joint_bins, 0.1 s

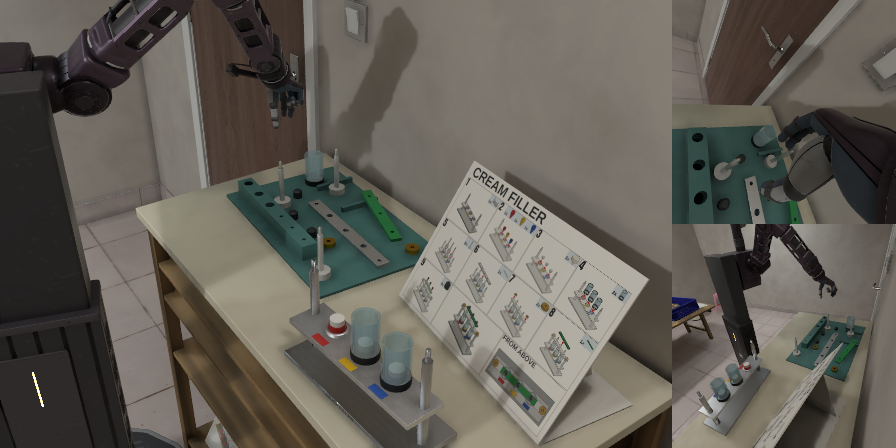R joints 23 141 -81 119 16 2 110, 202 -547 245, 0 0 -100, 83 -56 0, 50, tips 12 8 104, 20 70 105, 5 70 105, -8 34 55, -17 33 50. Torso joints 754. Base. Camera -1235 -263 862, 82 -23 -52, -28 -96 -1

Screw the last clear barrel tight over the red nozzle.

128 128 128 127 128 128 128 158 128 128 128 128 128 128 128 128 128 128 128 128 128 128 128 128 131 129 131
